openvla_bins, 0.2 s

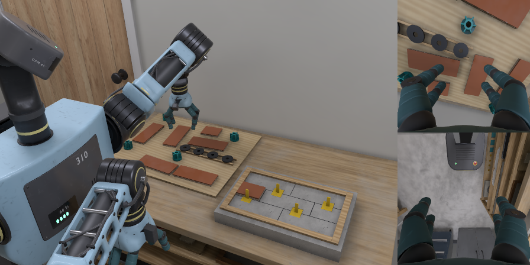R -117 266 777, 7 85 52, 47 -48 74, 112, tips 19 -66 131, 19 66 131, -19 66 131, -19 -66 131. L -60 -33 1468, 7 86 51, -98 -4 19, 70, tips 19 43 131, 19 -43 131, -19 -43 131, -19 43 131. Base. Camera 832, -7 -85 -52

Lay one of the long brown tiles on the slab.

128 128 128 128 128 128 255 128 128 128 128 128 128 128 128 128 128 128 128 113 123 153 130 146 139 159 128 128 128 128 128 128 128 128 128 128 128 128 128 128 128
